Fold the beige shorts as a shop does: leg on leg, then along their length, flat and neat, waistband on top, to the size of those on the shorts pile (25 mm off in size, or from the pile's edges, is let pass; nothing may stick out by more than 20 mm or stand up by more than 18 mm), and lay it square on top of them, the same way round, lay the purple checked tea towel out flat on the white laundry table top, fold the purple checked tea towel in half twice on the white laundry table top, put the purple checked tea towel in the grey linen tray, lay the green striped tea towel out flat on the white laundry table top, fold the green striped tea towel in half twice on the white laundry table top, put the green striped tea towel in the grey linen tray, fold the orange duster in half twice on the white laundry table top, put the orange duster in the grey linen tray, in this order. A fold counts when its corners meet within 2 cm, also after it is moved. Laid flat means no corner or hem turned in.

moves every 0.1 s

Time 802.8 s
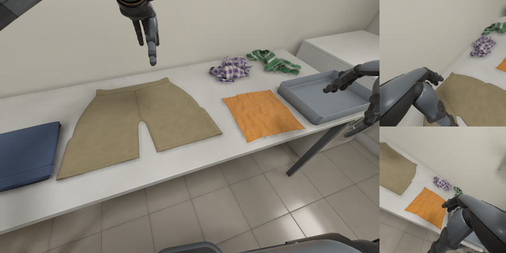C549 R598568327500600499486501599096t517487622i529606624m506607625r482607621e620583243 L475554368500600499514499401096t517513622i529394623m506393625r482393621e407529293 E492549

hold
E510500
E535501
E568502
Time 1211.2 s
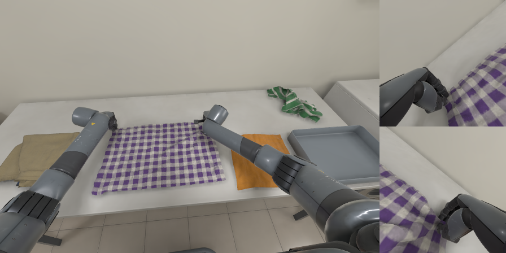C549 R523669399500600501496499600004t518540621i525559623m506561623r486561621e569601298 L405659390500600504508504400000t515458622i524447625m506447625r487448621e411602275 E493549

Rt500504499i500497500m500498500r500497500
Rt500504499
hold
Rt501508498i500495499m500497500r500498500
hold
Rt501511496i499492497m500496499r500498500
Rm500496499r500498500
Rt501513495i499490497m500495499
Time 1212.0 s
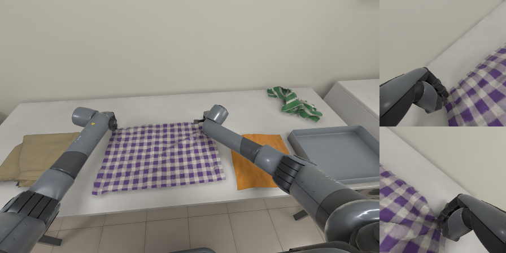C549 R523669399500600501496499600000t518543621i524557623m506558623r487556621e569601298 L405659390500600504508504400000t515458622i524447625m506447625r487448621e411602275 E493549

hold
Rt502517493i499488496m500494498r500499500
Rt502518492i499487495m500493498r500498500
Rt502519491m500493497
Ri499486495
Rt503519491m500493497r500499500
hold
Rt503520491i499486494r500499500
Rm500493497
hold
Ri499485494
hold
R501505498500501500500m500492497
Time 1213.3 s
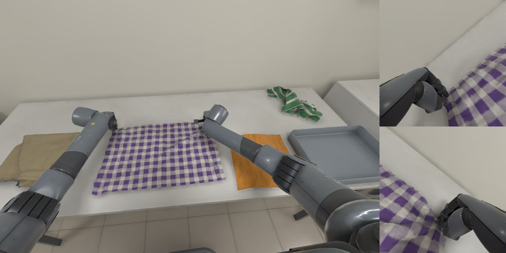C549 R523669399500600501496499600000t517543621i524557624m506557624r487553621e569601298 L405659390500600504508504400000t515458622i524447625m506447625r487448621e411602275 E493549

R501501498
R501496498r500499500
R501490498501500500500 L500499500501500501500
R501486497502500500500t503521490 L500497499502500501500
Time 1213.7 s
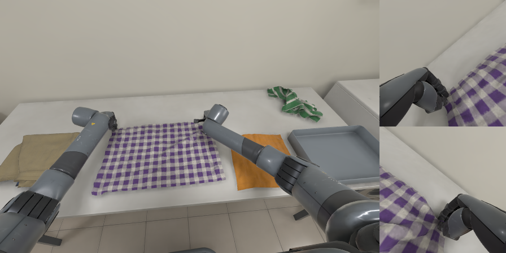C549 R524667398500600502497498600000t517543621i524557624m506556624r487552621e571602296 L405659389500600504508504400000t515458622i524447625m506447625r487448621e411602274 E493549

R501485495502501500500 L500496498
R500484495503501500500 L500495497502499500500
R500484495503500500500 L501492496503500500500
R501486493503500500500 L501490495503500500500
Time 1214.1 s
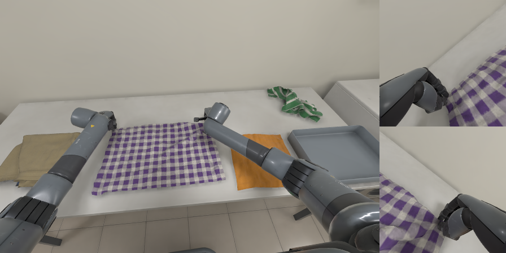C549 R524660396500600506498494600000t517543621i524557624m506556624r487552621e575602294 L405656388499600508508508401000t515458622i524447625m506447625r487448621e409604271 E493549

R501486492504500500500 L500489493502500501500
R500488492503500500500 L500489492502500501500
R501488492503500500500 L501490492503500500500
R501490492503500500500 L501490492503500500500
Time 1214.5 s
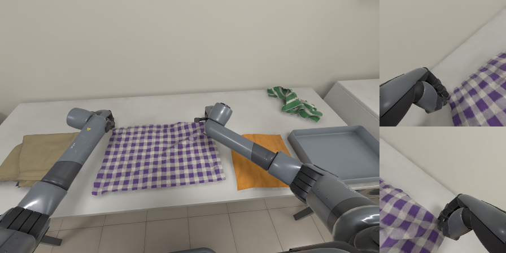C549 R524654393500599511498489599000t517543621i524557624m506556624r487552621e580603290 L406652385499599512508512401000t515458622i524447625m506447625r487448621e407606266 E493549

R501491492502500500500 L501491491502500500500
R501491491502500500500 L500491489502500500500
R501492490503500500500 L500490488503500500500
R501492490503500500500 L501490488503500500500
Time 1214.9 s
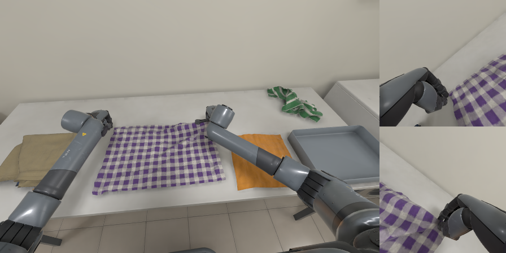C549 R525650389500599515498485599000t517543621i524557624m506556624r487552621e583604287 L406647381499599516508516402000t515458622i524447625m506447625r487448621e405608259 E493549

R501493490502500500500e510499494 L501490487502500500500
R501494491502500500500 L501491487502500500500
R501496491502500500500 L501492487502500500500
R501497493502500500500 L501494489502500500500
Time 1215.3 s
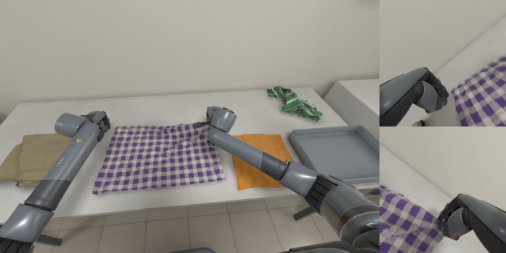C549 R525648385500598519498481598000t517543621i524557624m506556624r487552621e587604284 L406643375498598519508519402000t515458622i524447625m506447625r487448621e403609253 E493549

R501497495 L500495492
R500499497 L500497495
R500500499
hold
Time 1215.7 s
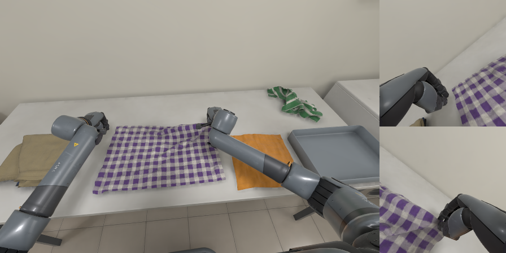C549 R525647383500598520498480598000t517543621i524557624m506556624r487552621e588605283 L406642373498598520509520402000t515458622i524447625m506447625r487448621e402610250 E493549

hold
hold
hold
L500500503
L501501507499501500500t500502501i500499500m500499500r500498500
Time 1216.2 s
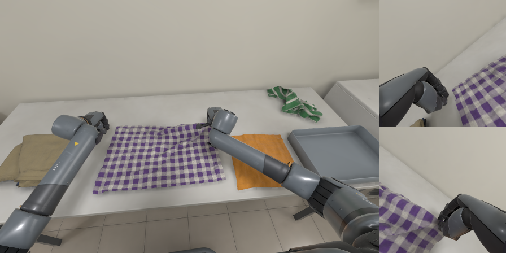C549 R525647383500598520498480598000t517543621i524557624m506556624r487552621e588605283 L406642374498598520508520402000t515458622i524447625m506447625r487448621e402609251 E493549

L502503511497501500500t499508501i500495500m500495500r499493500
L501505514496501500500t499506501i500496500m500496500r500495500
L501506514497501500500t500510501i501492500m500492500r499493499
L502507513497501500500t501503500i500497500m500498500r500498500
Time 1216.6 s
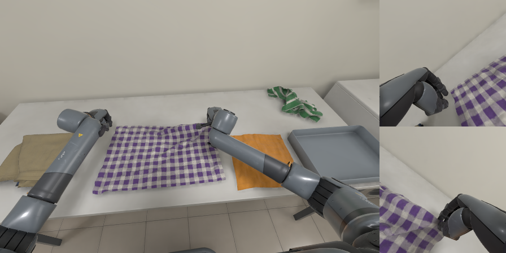C549 R525647383500598520498480598000t517543621i524557624m506556624r487552621e588605283 L407644379499599515507515401008t514466623i525441625m506441625r486442621e403607258 E493549

L502508513496501500500t502507500i501493500m500493500r499493500
L501509512496501500500t501502500i500498500m500498500r500497500
L501510511497501500500t501507500i501493500m500493500r499492500
L500510511497501500500t501502500i500498500m500498500r500498500
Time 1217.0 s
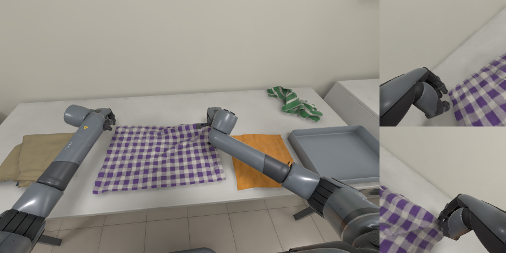C549 R525647383500598520498480598000t517543621i524557624m506556624r487552621e588605283 L407649385499600509505509401019t515471623i525436625m506436625r486435621e406605265 E493549

L500511510496501499500t501507500i501493500m500493500r499493500
L501512510496501500500t501502501i500498500m500498500r500498500
L500512510497501500500t501507501i501493500m500493500r499493500
L500512509497501500500t501502500i500498500m500498500r500498500
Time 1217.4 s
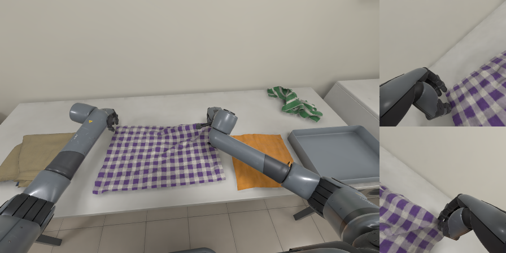C549 R525647383500598520498480598000t517543621i524557624m506556624r487552621e588605283 L407653389499600504504504400027t517475624i525432625m506432625r485431621e409602273 E493549

L500514507t500506500i501493500m500493500r499493500
L499515507499501500500t500501500i500499500m500499500r500499500
L499515506t500506500i501495500m500494500r500495500
L500514505500500500500t500501500i500499500m500499500r500499500
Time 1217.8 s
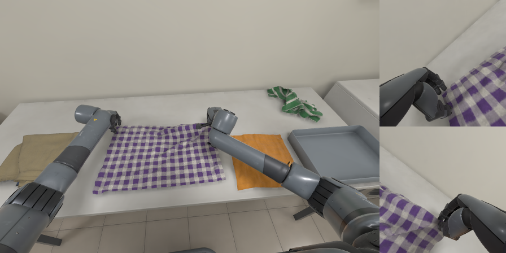C549 R525647383500598520498480598000t517543621i524557624m506556624r487552621e588605283 L407661392500600502502502400038t517480624i526426625m506426625r485426621e413600278 E493549

L500512503t500507500i501494500m500494500r499494500
L500507502i501495500m500495500r500495500
L500504500
hold
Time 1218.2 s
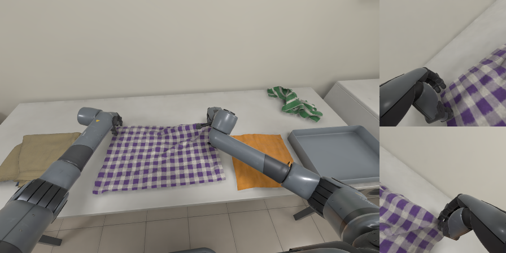C549 R525647383500598520498480598000t517543621i524557624m506556624r487552621e588605283 L407664393500600502503502400049t517486624i526421625m506420625r485421621e415599280 E493549

Lr500499500
hold
L500500500
L501501500
L502503501
L502504501
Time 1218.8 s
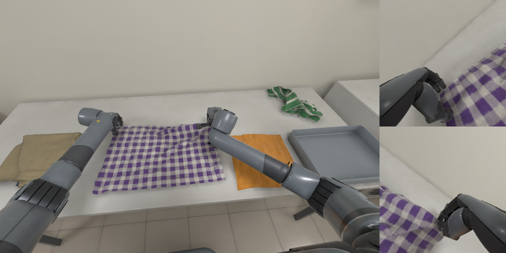C549 R525647383500598520498480598000t517543621i524557624m506556624r487552621e588605283 L408664393500600502503502400049t517486624i527421625m506420625r484420621e415599280 E493549

L502504501
L502504501
L502504501499500499500
hold
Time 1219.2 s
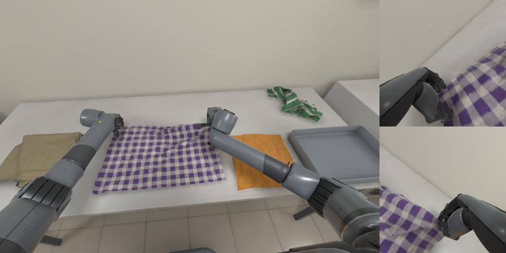C549 R525647383500598520498480598000t517543621i524557624m506556624r487552621e588605283 L408666393500600501503501400049t517486624i527421625m506420625r484420621e417599282 E493549

L501500500500500500500
hold
hold
L499500500
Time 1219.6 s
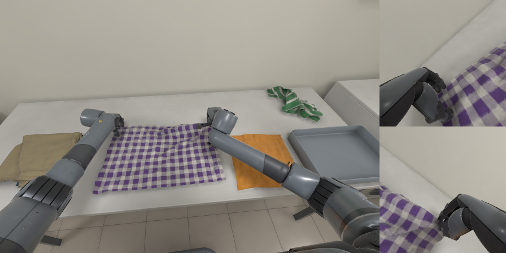C549 R525647383500598520498480598000t517543621i524557624m506556624r487552621e588605283 L409667393500600501503501400049t517486624i527421625m506420625r484420621e417599282 E493549

L499501500
L500503500
L501504500
L501503500
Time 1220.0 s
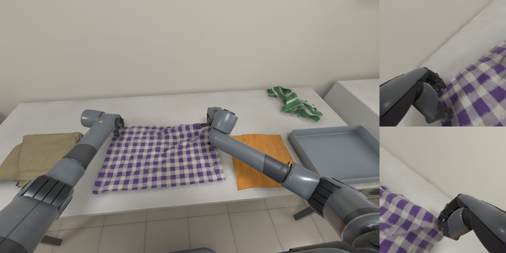C549 R525647383500598520498480598000t517543621i524557624m506556624r487552621e588605283 L408668393500600501503501400049t517486624i527421625m506420625r484420621e417599282 E493549

L500503500
L499504499
L500505499i500499500
Lm500499500
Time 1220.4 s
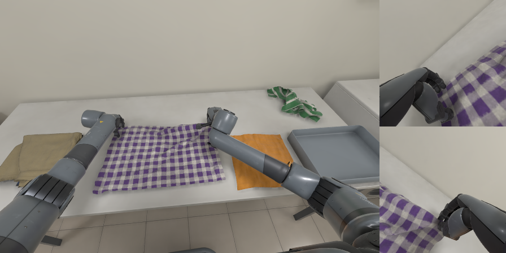C549 R525647384500598520498480598000t517543621i524557624m506556624r487552621e587605283 L408668394500600502503502400050t517487623i527421625m506420624r484420621e418599283 E493549

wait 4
Lt501500499i500499500
hold
Lm500499500
hold
hold
Li500498500
L499505499500500500500t500500501
hold
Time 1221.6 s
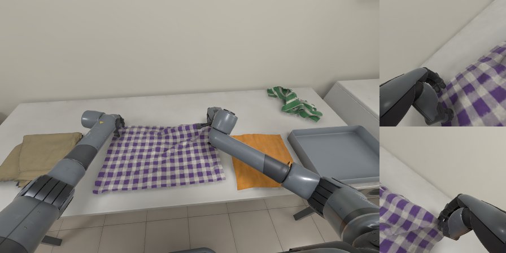C549 R525647384500598520498480598000t517543621i524557624m506556624r487552621e587605283 L408668394500600503503503400051t517487623i527419625m506420624r484420621e417599283 E493549

Lt500499501
Li500501500
hold
Lm500501500
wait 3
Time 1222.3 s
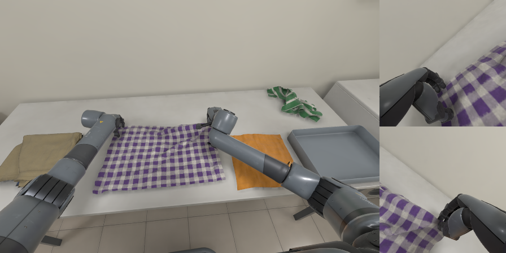C549 R525647384500598520498480598000t517543621i524557624m506556624r487552621e587605283 L408668394500600502503502400050t517487624i527420625m506420624r484420621e417599283 E493549

L499505499499500500500
hold
hold
hold
Lt500498500i500501500r500504500
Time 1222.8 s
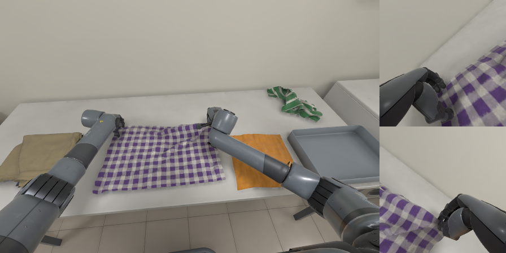C549 R525647384500598520498480598000t517543621i524557624m506556624r487552621e587605283 L408668394500600501503501400050t517487624i527420625m506420624r484420621e418598283 E493549

Lt500494499i500503500m500501500r501506500
Lt500490499i500505500m500503500
Lt501489499i500506500
Lt501489498i499508499m500505499r500503500
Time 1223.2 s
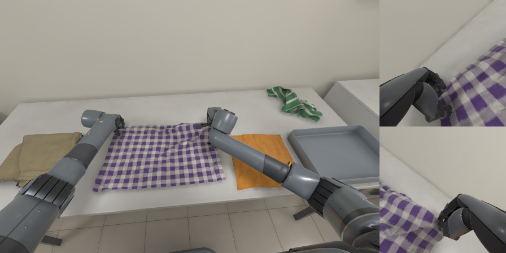C549 R525647384500598520498480598000t517543621i524557624m506556624r487552621e587605283 L408668394500600502503502400038t517478623i526424625m506423624r485426621e418599283 E493549

L499505498t500493499r500503500
Lt500497500m500504500r500504500
L499505498t500501501r500504500
Li500501501
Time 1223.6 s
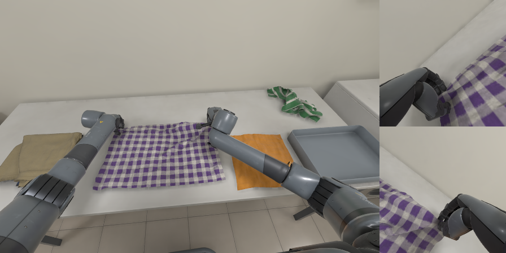C549 R525647384500598520498480598000t517543621i524557624m506556624r487552621e587605283 L408668394500600502503502400029t518473622i526429624m506427624r485430621e418599283 E493549

Lm500501501r500503500
Li500501500m500502500
Li500501500m500502500r500502500
Lt500498500i500503500m500503500r500502500
Lm500502500
Lt500494499i500505500m500503500
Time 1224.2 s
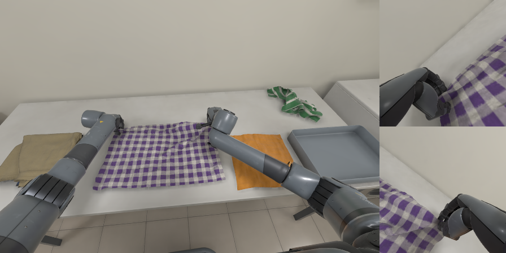C549 R525647384500598520498480598000t517543621i524557624m506556624r487552621e587605283 L408668394500600502503502400025t518473623i526431624m506430624r486434621e418599283 E493549

Lt500492498i500506499m500503499r500502500
Lt500490498i499506499m500504499
Li500505499r500503500
L500505498t501494499i500504500m500503500
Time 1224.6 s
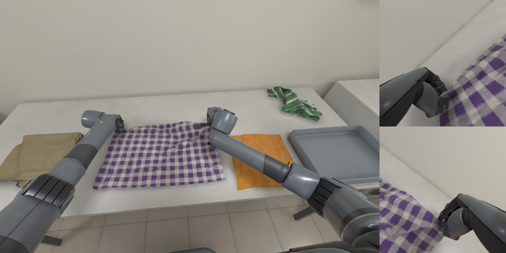C549 R525647383500598520498480598000t517543621i524557624m506556624r487552621e587605283 L408668394500600502503502400011t518463621i525437623m506434623r486436621e418599283 E493549

Li500503500m500503500r500502500
L499505498t500495499i500504500m500503500r500502500
Lt500497499m500503500r500503500
Lt500496499i500503499m500503500r500503500
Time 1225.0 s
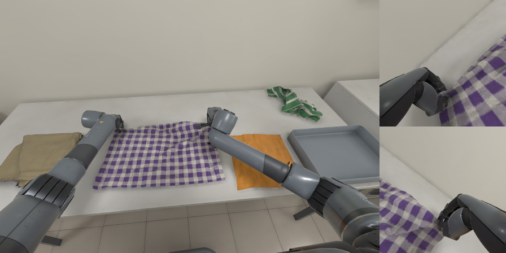C549 R525647384500598520498480598000t517543621i524557624m506556624r487552621e587605283 L408668394500600502503502400003t518459620i525441623m506438623r486439621e418599283 E493549

L499506498t500498500i500502500r500503500
Lt500496499i500503500m500502500
L500505498r500502500
Lt501492498i500506499m500503500
Lr500502500
L499506498t501488496i499508498m500505499
L499506498r500502500
Lt501486494i499510496m500505498r500502500
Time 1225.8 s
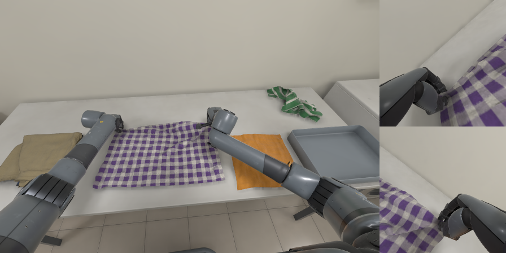C549 R525647384500598520498480598000t517543621i524557624m506556624r487552621e587605283 L408668394500600502503502400000t518458621i524442624m506442623r487444621e418599283 E493549

Lm500505498r500502500
L499505498t502482492i499512495m500506498
Lt502481492i499513496
Li499513495
Lt503481491i499514495m500507497r500501500
L499506498500500500500t503480491r500502500
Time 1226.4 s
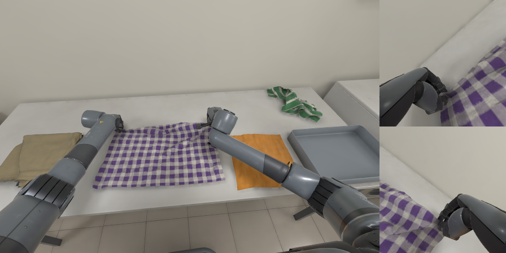C549 R525647384500598520498480598000t517543621i524557624m506556624r487552621e587605283 L408668394500600502503502400000t517457621i524442624m506442624r487445621e418599283 E493549

hold
hold
Li499515494
Lm500508497
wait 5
L499502498
